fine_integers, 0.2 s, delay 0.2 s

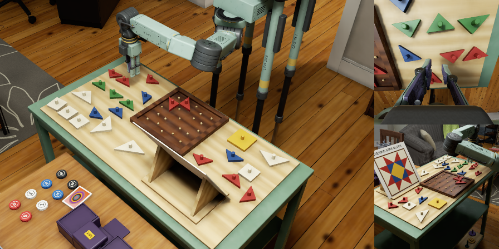R 584 -219 923, -1 1 -100, -6 -100 -1, 23. Base. Camera 1541 945 2038, -54 -48 -69, -68 73 3
58447,-21909,92347,-31328,910,82,2349,0,0,0

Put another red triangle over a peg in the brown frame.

58996,-26947,90957,-31401,420,-11,2351,-12,-2,0
